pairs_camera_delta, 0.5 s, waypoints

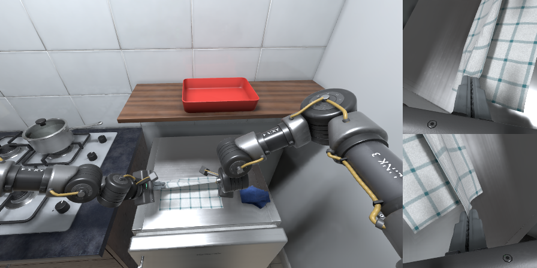R 84 192 695, -3 32 95, 12 -94 32, 2. L -156 204 687, 46 20 86, 19 93 -31, 2. Base. Head -4 39. Camera 1504, 0 -78 -63

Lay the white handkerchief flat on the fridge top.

R: position x=+1 y=+31 z=-3 rotation rx=-2.0 ry=+0.0 rz=+0.0 grip=-2 | L: position x=+0 y=+29 z=-2 rotation rx=-2.4 ry=+0.2 rz=+0.0 grip=-2 | base forward=+0 left=+0 turn_left=+0.0
